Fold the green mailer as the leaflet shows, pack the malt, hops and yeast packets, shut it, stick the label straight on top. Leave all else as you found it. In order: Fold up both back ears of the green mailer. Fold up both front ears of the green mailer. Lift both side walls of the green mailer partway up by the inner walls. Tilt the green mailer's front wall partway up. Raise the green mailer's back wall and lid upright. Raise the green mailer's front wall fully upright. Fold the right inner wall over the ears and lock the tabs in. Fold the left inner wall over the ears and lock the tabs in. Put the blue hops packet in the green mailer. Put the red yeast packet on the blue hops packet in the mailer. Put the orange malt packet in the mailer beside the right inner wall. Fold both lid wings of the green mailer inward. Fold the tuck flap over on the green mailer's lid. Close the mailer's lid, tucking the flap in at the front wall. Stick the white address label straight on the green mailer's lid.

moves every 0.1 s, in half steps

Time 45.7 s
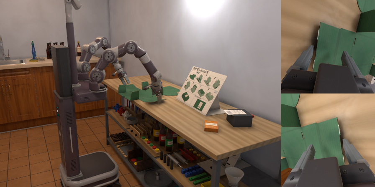C516 R530641704504586551543544421080e482538670 L466641816545586477543456421080e412537795

R494512511495490519500 L507512491487508516500
R492504512498496510500 L505504487494504507500
R489490509500500500500 L503490486499500498500
R490478508503504492500 L502478488504498494500
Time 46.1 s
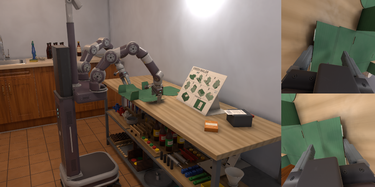C516 R529641706499587549543545422081e484539672 L468641814541587473543455422080e415539796

R491470510504506490500 L505472485507496491500
R491466515505506487500 L508468484511492489500
R487466525504508483500 L513466475512492488500
R481470532502508484500 L515468468512494488500
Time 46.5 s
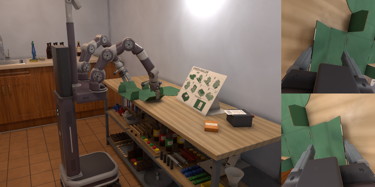C516 R527633711511585552543543420081e477533673 L471634810550585483544458420081e412532789

R481478527501504491500 L512476471506496493500
R486486519501500497462 L508486482501498497460
R500500496504500500500 L497500503497500499460
R512512476505500502460 L486510523495500498460
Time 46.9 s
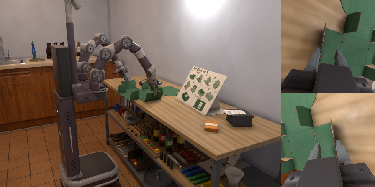C516 R526632712514584553544542421029e473530674 L471632808552584484544458420031e411529785

R511510480503500503460 L489510520496500500460
R504500494500500500476 L496502506500500500500
R497496499497500499500 L499496498503500501500
R494498502497500499500 L500496494503500501500
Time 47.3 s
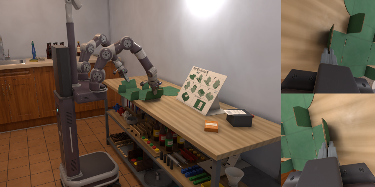C516 R527632710514584552544541420007e474531673 L470633810551585485544460420003e411530787

hold
R496500502500500500500
hold
hold
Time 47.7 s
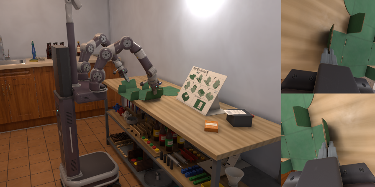C516 R527632710515585551544540420007e474530673 L470633810550585486544460420002e411530786

R495488504500500500500 L500488494500500500500
R492476508497500499500 L502474488503500501500
R490466513492500497500 L505464485505500502500
R488460518491500495500 L508458482505500502500
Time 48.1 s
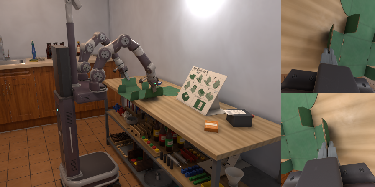C516 R526627712517587546545535418007e470527675 L471627808548587490545465418002e410526782

R485460526489500494500 L512456476508500503500
R481458534486500493500 L517454469511500506500
R479460537486500493500 L523454462514500507500
R476464542486500493500 L525458455516500508500
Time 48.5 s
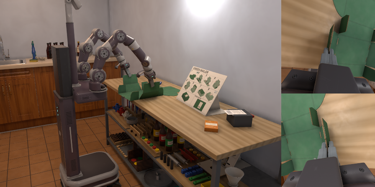C516 R521618719523590536547522414007e461520679 L474618801543590500547477415002e408519773

R475470545484500492500 L528464452516500508500
R474474547484500492500 L529470449514500507500
R473480546484498493500 L529476449514500507500
R474486543486498493500 L528482452515500509500
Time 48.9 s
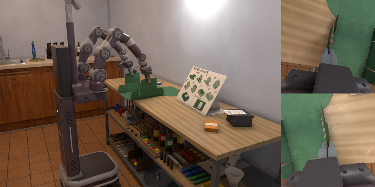C516 R516613729529593524548507413007e454516685 L480612791536593512548492413002e409515763

R477490540489500494500 L526488453514500507500
R479494537489500494500 L523492456511500506500
R480498530491500495500 L518496465508500503500
R484498524496500495527 L515500472505500502532
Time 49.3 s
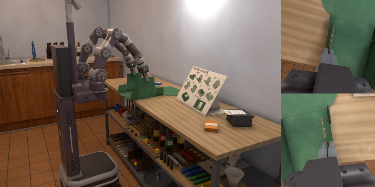C516 R512613737534593515548497412012e451516691 L485611782531593521548503412005e413515758

R490498513499500498500 L508500484
hold
hold
R497494499 L496494502
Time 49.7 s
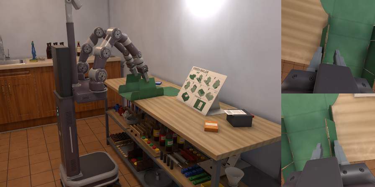C516 R511612738534593515548497412034e451517692 L486611781531593521548504412035e414516757

R499470498 L496474502
R498448490501500502466 L496458500
R477462466497500508500 L502470490496500506500
R455490443493500516500 L512496478489500515500
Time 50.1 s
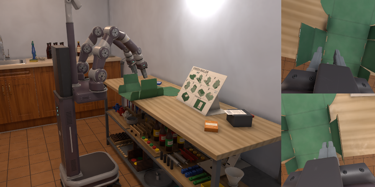C516 R508605733531594514548497412000e447513687 L486605780528594518548503412034e411514756

R442514429491500521500 L520532466483498522500
R436528423490500524500 L523562460482498525540
R433540426490502524500 L519578462483500522540
R433548432489502522500 L516584465486502519539
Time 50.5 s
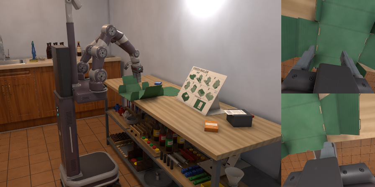C516 R494612717515599508548500412000e443511681 L491619772510599506548500412075e426523758

R436556444491500519500 L514590471490500517500
R442566453492500516500 L512588476491500515500
R446570459492500516500 L509576481495500509500
R448570463493500514500 L505562487497500503500
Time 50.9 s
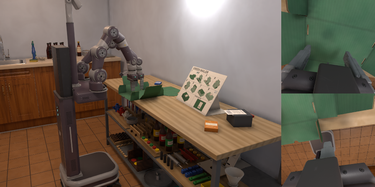C516 R482627707502600502548500412000e446513682 L494638766499600501548501412094e439537758

R448568463492500512500 L504554490
R449564467492500512500e543526526 L502548490
R468540481497500508500e531518517 L500528494
Re510506504 L499508498
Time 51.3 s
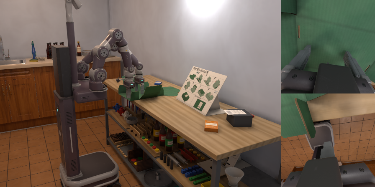C516 R475639701495600498548500412000e454518687 L495646765499600500548500412094e443543758

hold
hold
R497498499
hold
L498502501
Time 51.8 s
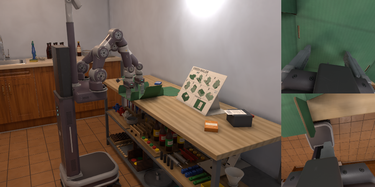C516 R474639701495600498548500412000e453518687 L495646765500600500548500412094e443543758

L498506501
L498510501
L497512499
L497512499
